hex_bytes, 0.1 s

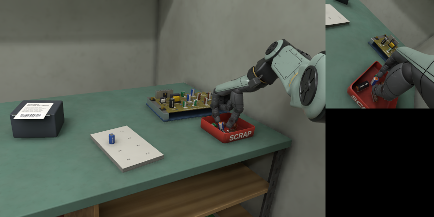R 211 354 790, -3 100 3, -68 -4 74, 11, tips 19 35 149, 20 78 150, 8 52 81, -14 49 73. Camera 1177, 2 38 93, 100 -5 0

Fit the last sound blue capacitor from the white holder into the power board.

8378287457FD80279CE7080080080080080080080080F8187FF80380F
